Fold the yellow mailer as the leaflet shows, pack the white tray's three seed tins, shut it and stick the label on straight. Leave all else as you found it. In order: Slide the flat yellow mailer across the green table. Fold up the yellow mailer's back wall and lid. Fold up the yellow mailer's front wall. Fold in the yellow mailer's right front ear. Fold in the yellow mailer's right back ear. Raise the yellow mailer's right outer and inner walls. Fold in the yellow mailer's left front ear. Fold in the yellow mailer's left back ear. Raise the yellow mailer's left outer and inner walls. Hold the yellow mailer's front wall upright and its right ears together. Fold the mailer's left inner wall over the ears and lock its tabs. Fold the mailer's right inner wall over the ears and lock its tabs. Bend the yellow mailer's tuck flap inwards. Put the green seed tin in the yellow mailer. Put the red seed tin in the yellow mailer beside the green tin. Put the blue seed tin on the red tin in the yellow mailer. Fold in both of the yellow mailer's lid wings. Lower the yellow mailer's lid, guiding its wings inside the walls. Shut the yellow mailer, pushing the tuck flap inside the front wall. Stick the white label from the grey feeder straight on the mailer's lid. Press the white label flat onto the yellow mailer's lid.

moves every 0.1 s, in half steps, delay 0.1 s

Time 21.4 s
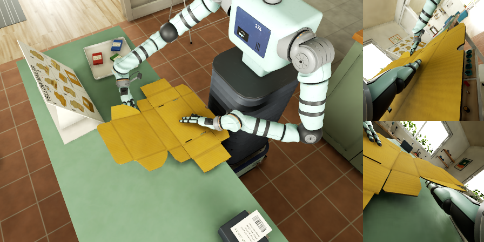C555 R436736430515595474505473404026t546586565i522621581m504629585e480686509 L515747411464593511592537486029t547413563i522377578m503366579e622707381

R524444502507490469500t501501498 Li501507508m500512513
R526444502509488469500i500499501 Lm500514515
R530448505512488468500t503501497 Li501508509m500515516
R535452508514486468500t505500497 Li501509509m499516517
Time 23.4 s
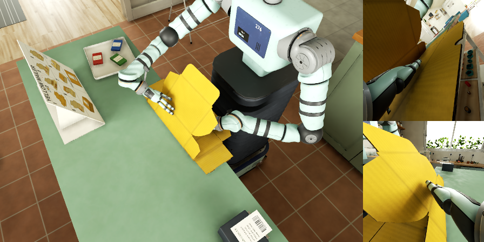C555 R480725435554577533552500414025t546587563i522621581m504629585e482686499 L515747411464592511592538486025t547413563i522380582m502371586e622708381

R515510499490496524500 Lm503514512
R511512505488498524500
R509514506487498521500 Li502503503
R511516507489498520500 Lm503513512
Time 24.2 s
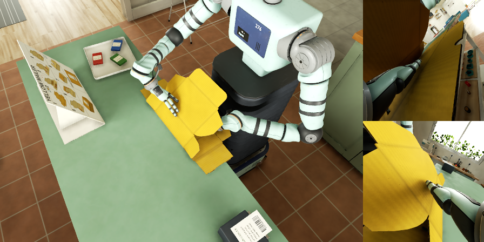C555 R482729435535592519551498414027t546587562i521623578m502631583e486693508 L515747411464592511592538487025t547413563i523380582m503371586e622708381

R489486495526496467500i502497504m502495506 Li501503502
R485484501522498466500i501496505m502495505 Li501503503
R481484510518502469500m501495505 Li500504504
R478484515511504470500i500499501m501496504
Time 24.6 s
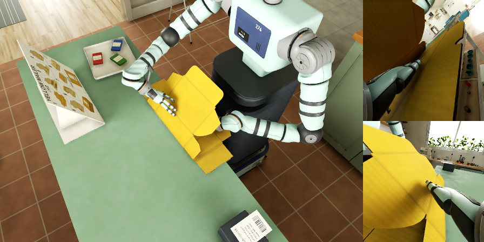C555 R479725435557576532551498414024t546587562i523619583m504628586e481686499 L515748411464592511592538487025t547413563i523380582m504371585e622708381

R475486519506506475500i499501498
R473488518503508480500m500498502
R472486514500508484500
R471482509498508489500i500501499 Li500504504
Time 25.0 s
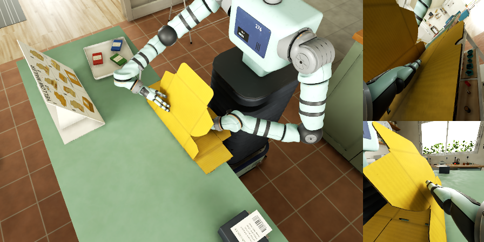C555 R474722438571564530545492411023t546587562i522620582m504627588e479681495 L515747411464593511592537487025t547413563i523381582m504371585e622708381

R470480505501508496500
R468478503500508498500i500499501m499500500 Lm503514513
R470482505500510502500i500500501m499502498
R472484506501510506500m499503497 Li499503504
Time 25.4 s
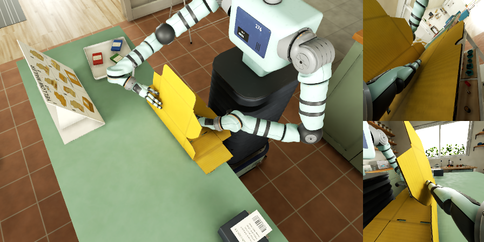C555 R467718438574563524538491408023t546587562i522620582m504626588e477677494 L515747411464593511592538487024t547413563i523381582m504371585e622708381

R471488508502512509500
R471490508502512511500i500500499
R475492508501512513500i500499500 Li500502503
R478494507500512510500
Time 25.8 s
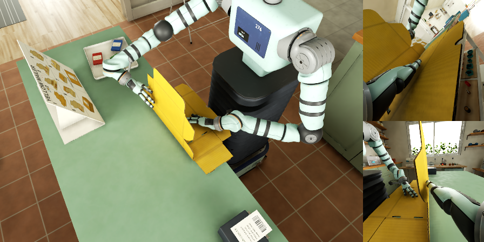C555 R460716439571568519530495405024t546587562i522620583m503629586e475676498 L515747411464593511592538487025t547413563i522380582m503371586e622708381

R480496506500510508500i500499500 Li500502502
R483496504500508508500t499500500i500499500
R485498503501506506500i500503496
R487498501501504504500t501500500
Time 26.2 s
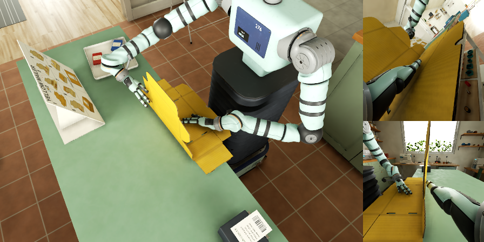C555 R456716440568572514524497403022t545588562i522616586m503629586e474675500 L515747411464592511592538487024t547413563i522380583m503371586e622708381

R487498501501504504500
R487498501501506504500 Li500501501m504513512
R487500501501506504500
R489500502501504504500i500499500 Li500501500
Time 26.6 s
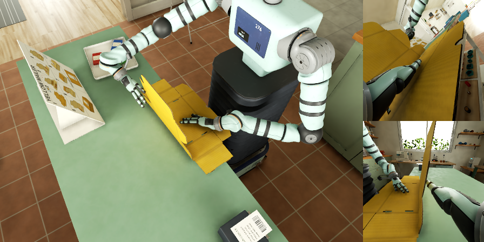C555 R453716440566574512520498402023t547587562i522618584m503629586e474674500 L515747411464592511592538487024t547413563i522380583m503371586e622708381

R494498501 Li500501500
Ri501502497 Li500501500
Ri501504495 Li500500499
Li500500499
Li500500499
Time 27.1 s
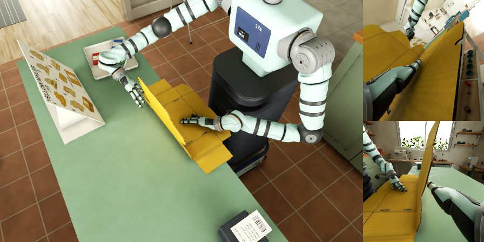C555 R452716440565575512520499402023t547588562i522618585m503629586e474674500 L515747411464592511592538487025t547413563i522380583m503371586e622708381

Li500501498
R487498521499502504500 Li500500498
R460498554498506510500 Li500500497m505513512
R446498578496508516500 L503506505i500501498
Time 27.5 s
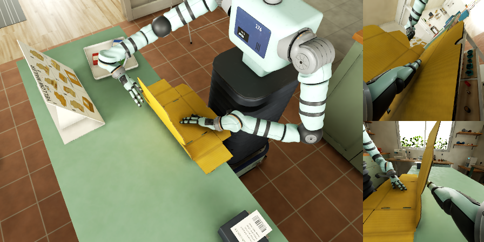C555 R448716445563577510517499402023t547588562i522618585m503629586e473673504 L515748411464593511592538487025t547413563i522380580m504371585e622708381

R448500586495508519500 L507500504498504489500
R460502589495506521500 L512486501499506487500i500500501m504514512
R473502586492506525500 L521470497497506487500i500498501
R489502582490506526500 L523456499497508489500i500500502
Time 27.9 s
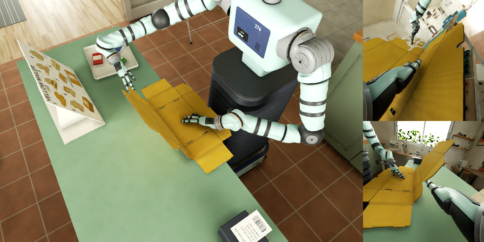C555 R438718464549587503512496401023t547588562i522618585m503629586e473675522 L518744411469595512593532484022t547413563i523379580m507378592e622705377

R504502577490504526500 L517444506498510489500i500502503m501508506
R517504568490502524500 L505438515498510491500i500500501m498494496
R524506555491502520500 L489436528498512493500m496490492
R527504543492502515500 L471440542497514495500m496490491
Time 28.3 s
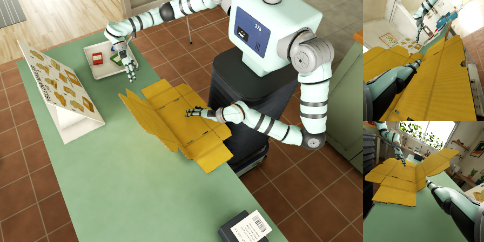C555 R440719479532595495511491401023t547588562i522618585m503629586e482680542 L519731414476596512594526476022t547413563i523379581m506378593e617703371

R527504535495502511500e537518544 L454446553497514497500m498493493
R528504527496500509500 L444450563498514501500
R531504524496500507500 L439452567498512501500
R533504524497502505500 L439454567498512501500
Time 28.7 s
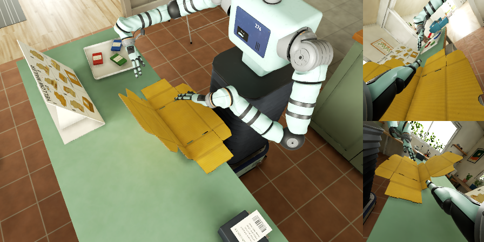C555 R445721485524597491511488401023t547588562i522618585m503629586e490683552 L507721428478597512591525466025t547413563i523379581m504371586e595704374

R533502524496502507500 L441454564497514503500
R537504525496502507500 L449458549498514501500
R547504526494504507500 L458464531497514497500
R559508529494506509500 L470472507495514495500
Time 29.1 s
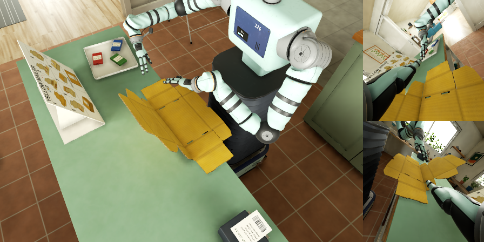C555 R453722491517598487509486401023t547588562i522618585m503629586e500685561 L494712439480597511587523456025t547413563i523379581m504371586e575701378

R569510531493508511500 L484478482494512492500
R580510534493510511500e596522546 L496486456493512488500
R590512536493510511500e614522540 L508492434491512486500
R596514537493512511500e628516533 L513498421488512483500
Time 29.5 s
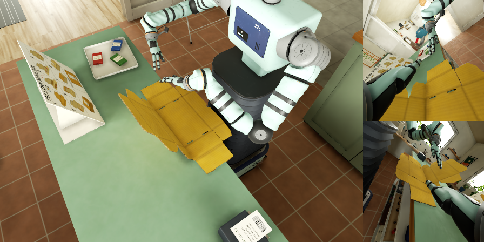C555 R470725499507598481503481402023t547588562i522618585m503629586e522690572 L493710430490599506584512446025t547413563i523379581m504371586e570693370

R598516538493512513500e638510523 L516500415488512481500
R577512529496510509500e610506512 L514500433491508486500
R536504513 L507498469
L499498494499500498500
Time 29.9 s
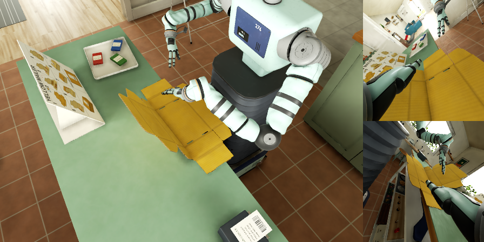C555 R485728504499598478497478402023t547587562i522618585m503629586e545691575 L496710417499600501581501441025t547413563i523379581m504371586e572686362

L498498500
hold
hold
hold
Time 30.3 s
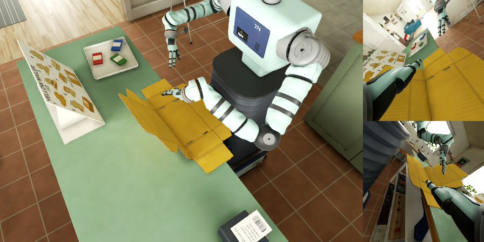C555 R485728505500598478498478402023t547587562i522618585m503629586e544691575 L495710417500600500581500441025t547413563i523379581m504371586e571686362

R507496498 L506498499
R505498497 L504498499
hold
R502498499
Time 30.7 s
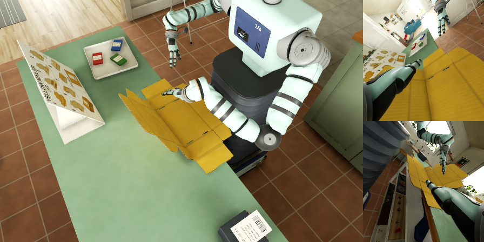C555 R485728504500598478498478402023t547587562i522618585m503629586e544691575 L496710417500600500581500441025t547413563i523379581m504371586e571686362

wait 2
Lt507505502i499504504m500501501
Lt519525515i498511511m500509508
Lt514550531i497519517m499523516
Lt488572539i496525518m499530517
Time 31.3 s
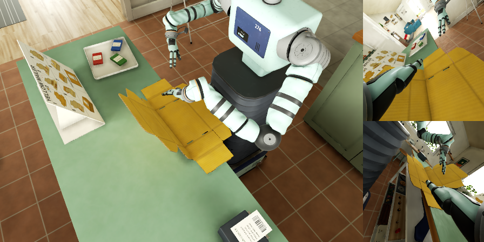C555 R485728504500598478498478402023t547587562i522618585m503629586e544691575 L496710417500600500581500441030t559424569i521385588m504376591e571686362

Lt455576529i497519512m500527511
Lt452554514i498515507
Lt469531501m500510501
Lt487514497
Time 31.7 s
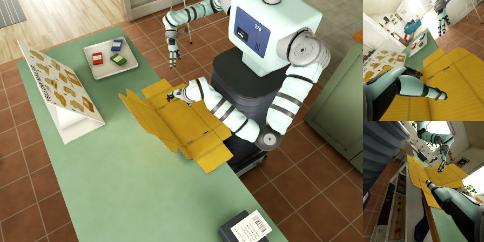C555 R485728504500598478498478402023t547587562i522618585m503629586e544691575 L496710417500600500581500441081t523502605i518410604m504406605e571686362

R506498499 L502500499t495506498
R531512489496498501500 L505520497t495503499
R561528478492498500500 L509544496
R576536473490498500500 L512554495500498500500t498500500
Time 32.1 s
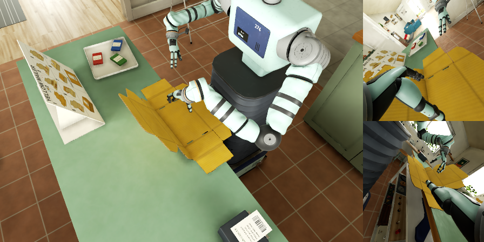C555 R490730502500597476498476403023t547587562i522618585m503629586e551693573 L496714416500600500581500441081t514511603i518414605m503410605e574688363

R579536472489498502500 L512556495
R573536470489498502500e578514459 L509552496500498500500
R567536469490500500500e570514455 L507544496
R560534465492502498500e562510457 L505538497500498502500
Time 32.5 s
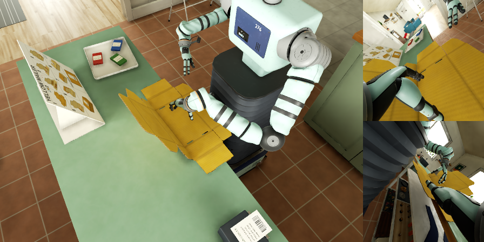C555 R506739496499595468500468405023t547587562i522618585m503629586e569696564 L498726415501600500582500442081t513510603i518414605m503410605e579693366

R553532459492502500500 L504532499
R548532456492504500500 L504522499
R542530453492506500500e538506460 L502516499
R536526451494506501500e521500480 L502510500
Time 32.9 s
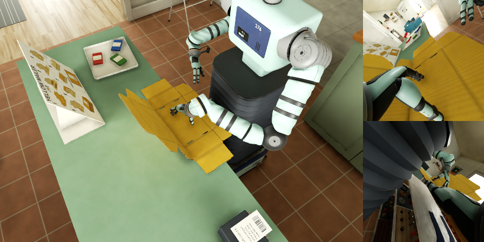C555 R517747486498592462497462408023t547587562i522618585m503629586e579698555 L498733415500600500582500443081t513510603i518414605m503410605e581696367

R531520450496506499500e505500495 L502508500
R524514450496506499500e499504496 L502506500
R518510451496506501500e496508493 L500508500
R512502451498504500500e492510492 L500508500i500496499m501500501
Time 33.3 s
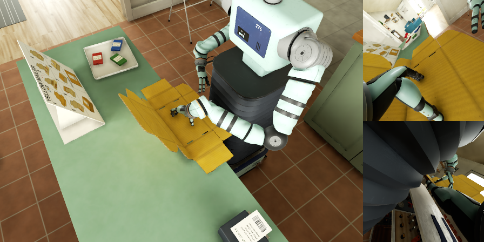C555 R523752475496591459492459409023t547587562i522618585m503629586e580698553 L498734415499600500582501443081t513510603i517414605m503410604e582697368

R505490452500504500500e490510491 Li500495498
R504480458500504500500e491508494
R506474465502504499500e495506495 Li500498499m501500502
R505464470504504499500m500501499e499506494 Li501500500
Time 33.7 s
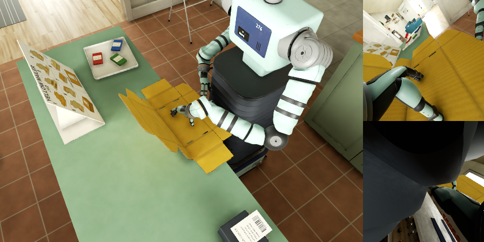C555 R525750465495591459489459409023t547587562i522618585m504627587e578700551 L498734415498600501582502443081t513511603i518410604m503410604e582697368

R500456473504504499500m500502497e500506492 L500508500499500496500i500501501
R495452476506504499500e494508490
R489450479509502498500m498504495e486512488 Lm502501501
R480452481511502497500m497506494e471522483
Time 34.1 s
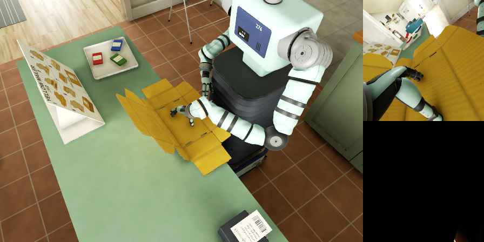C555 R526741459494593464487464408020t547587562i522618585m506623591e577702549 L498734414498600501582502443081t511511603i518411604m502410605e582697368

R472456479513502497500m496507493e455530481 Lt502500500
R466460478515500497500m495507493e440536475 Lm503502501
R462464477517500498500m495507492e425538470 Lt502499500
R459472476517500496500i500499500m495507491e414536465 Lm504502501
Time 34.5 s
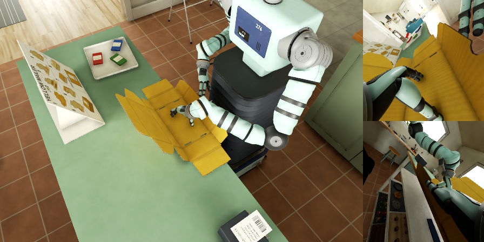C555 R520732455496597474486474404022t547587562i522618584m506626589e564709544 L498734414498600501582502443081t512511603i518411604m502410605e582697368

R457480475519502496500i500502497m494507491e407532461 Lt502499500
R455486475521502497500m494507492e413528450
R460490478519502496500e421520452 L503508503m504502501
R485488501504500499500e466502498 Lt500499500m505502501
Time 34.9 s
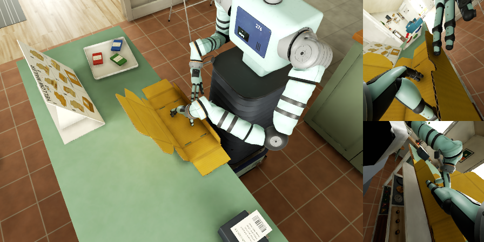C555 R511729450498599489485488402024t547587562i522617585m504632582e545715535 L498734414498600501583502444081t514510603i518411604m502410605e582697368

R511488529487500501500m495501498 Lt500498500
R516490551483498502500 Lt500497500
R510494562485496503500m497500499 Lt500497501
R499500565487494501500 Lt500496501m503504502
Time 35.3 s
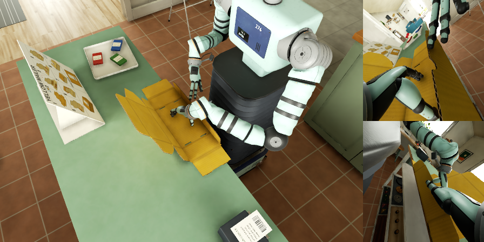C555 R512727457497598481487481403025t547587562i522618585m502632582e550710549 L498734414498600501583502444081t514509603i518411604m504409605e582697368

R492502568492492500500m498500499 Lt500496501
R489504571494490499500m502499501 Lm503504502
R484506574496488499500m504499502 Lm503504501
R480506575496488501500m504499501
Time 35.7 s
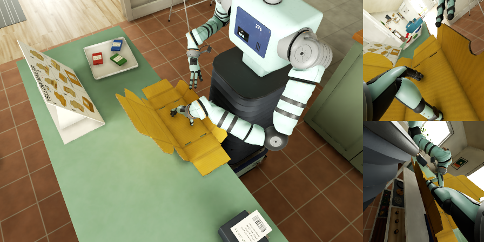C555 R511728471499597475494475403023t547587562i522618585m501629585e548698568 L498734414498600501582502444081t514507603i518411604m504409605e582697368

R481506570496490501500 Lm503505501
R489504545498494500500
R496500516
R500498502 Lm502504501
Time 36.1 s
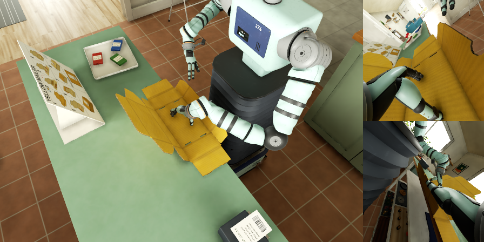C555 R507729483500596472500472404023t547587562i522618585m504629586e546689577 L498734414498600501583502444081t513507603i518411604m504410605e582697368

hold
hold
Lm502505502
R500498500 Lt499498500
R498498501
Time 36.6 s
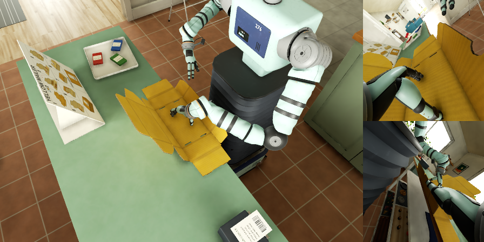C555 R507729483500596472500472404023t547587562i522618585m504629586e546689577 L498734415498600501582502443081t513507603i518411604m504410605e582697368

hold
R500498500
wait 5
Lt500498501
hold
hold
Lm502505501
hold
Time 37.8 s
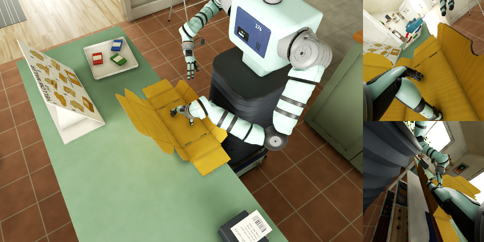C555 R507729484500596473500473404023t547587562i522618585m504629586e546689577 L498734415498600501582502443081t513507604i518411604m504410605e582697368

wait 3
Lm502506502
hold
R501502504503500495500
R496516518511502480500
R492528525518502469500
R491528519518502467500 Lt501499500
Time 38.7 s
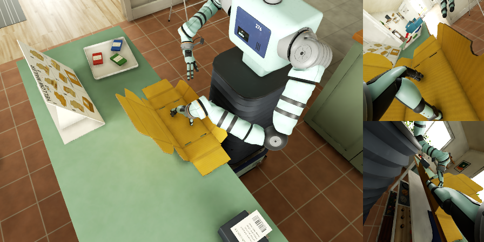C555 R507732486510597478497478402023t547587562i522618585m504629586e539687578 L498734415498600501582502443081t513506604i518411604m503410605e582697368

R488522507517502473500
R484514496513500480500
R479506485510498486500
R473496475506496491500e449514473
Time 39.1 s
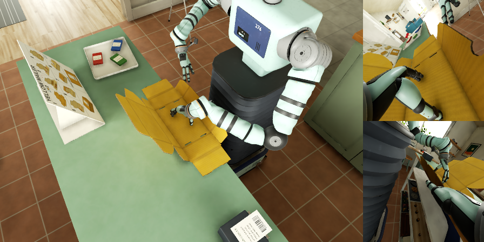C555 R504737487528595489493490401023t547587562i522618585m504629586e527687576 L498734415498600501582502443081t513507603i518411604m503410605e582697368

R469488468503494495500
R466484463503490497500
R466480461503486497500
R469478458505482497500
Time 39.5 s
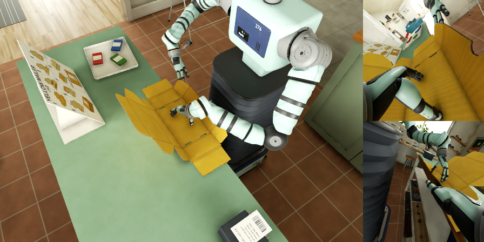C555 R497735480533594494500494400023t547587562i522618585m504628587e513689568 L498734415498600501582502443081t513507603i518411604m503410605e582697368

R474478455507480496500
R485480451510478492500m499502498
R497484452511478488500m499503497
R509488455513480487500m499503497 Lm502505501
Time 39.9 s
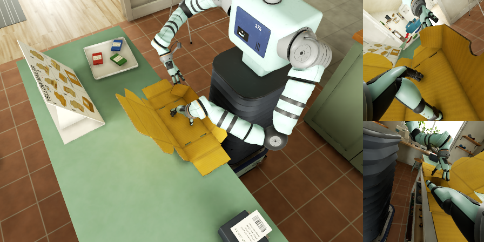C555 R492731471538592506516500401023t547587562i522618585m504627587e497688555 L498734415498600501582502443081t513507603i518411604m504411605e582697368

R520494460514482485500
R534502469515484481500m500501498
R529504489512494484500i501503496m500499500
R497494514501510496500i502503495
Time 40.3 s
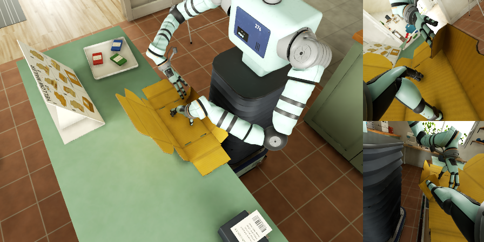C555 R497731464548585521529508405024t547587562i521618585m503629585e490688545 L498734415498600501582502443081t514507603i518411604m504411605e582697368

R467488535493524504500i502503495m500499500e524492547
R453488542491530502500i501500499m501501498e529492552 Lm501505502
R446492538495532495500m500501499
R437496532497532485500i499500500m500501499
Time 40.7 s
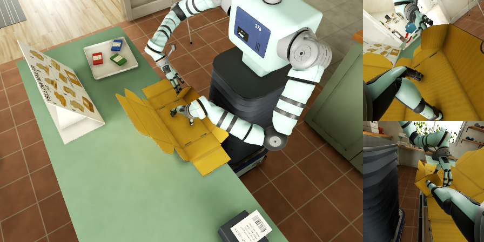C555 R490729470551586509511504401022t547587562i523618585m504626589e495686555 L498734415498600501582502443081t513507603i518411604m503410605e582697368

R429500522499532479500i500503496 Lt500499500
R425502511499528477500m500502497
R423504496501522478500m500501498
R422506481503516480500
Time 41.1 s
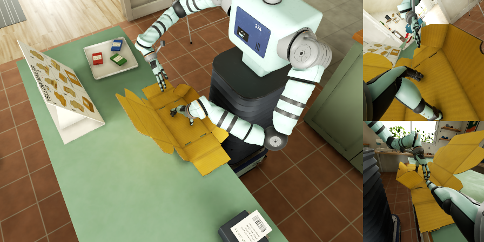C555 R474729474565576495489503401022t547587562i522618585m503627588e492685552 L498734415498600501582502443081t513507603i518411604m503410605e582697368

R425508470502512484500m500500499
R430510458503508488500m500501499
R438510450502506492500m500501499
R451508445503504495500m500501499
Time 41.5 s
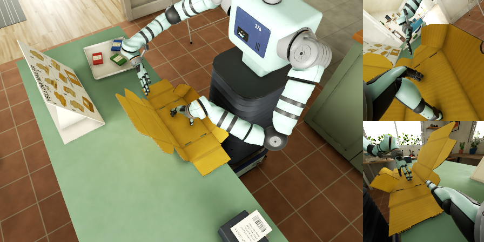C555 R457731466573567490481506402022t547587562i522618585m503625590e483685535 L498734415498600501582502443081t513507603i518411604m503411605e582697368

R466506446503502497500m500501498 Lm502504501
R483504451i500499500m500501498
R501502461i500502497
R517498479501498504500m500501499
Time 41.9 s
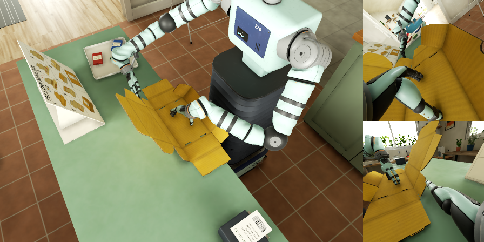C555 R451733456575565489480508402021t547587562i522617586m503625590e479685522 L498734415498600501582502443081t514507603i518411604m504410605e582697368

R530496495499494506500m500504495
R537492509498490510500
R542488520499488512500
R546484523498486516500i501503496
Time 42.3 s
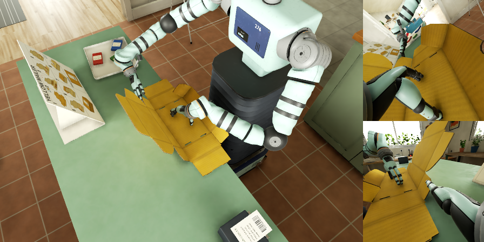C555 R457733456572569493485506401022t547587562i522618585m503626589e482686530 L498734415498600501582502443081t514507603i518411604m504410605e582697368

R547482518498482518500i501503496 Lm501504502
R548480507499482520500i501503496
R545480492499482520500
R539484476499480520500i502502496
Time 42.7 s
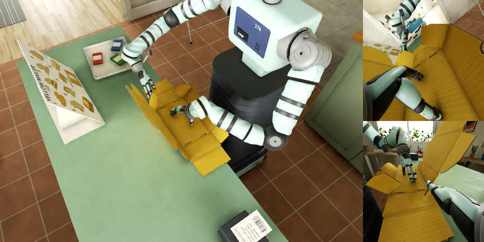C555 R467729459561580501496504400023t547587562i521619583m503626589e484686538 L498734415498600501582502443081t513507603i518411604m503410605e582697368

R531490464501480521500i502502496
R523496454502480519500i503502495
R512502449501480515500
R496512448500482510500i500500499m501503496
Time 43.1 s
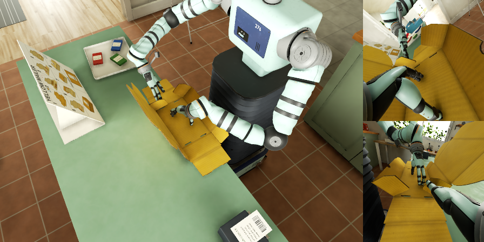C555 R473729451547588510511505401023t547587562i523621581m503626589e482686531 L498734415498600501582502443081t513506603i518411604m503410605e582697368

R490512467499488506500m501503495
R495498513500500502500i499498503m501504495 Lm502504501
R503490554498512501500i499500501m500504494
R505492573493516502500
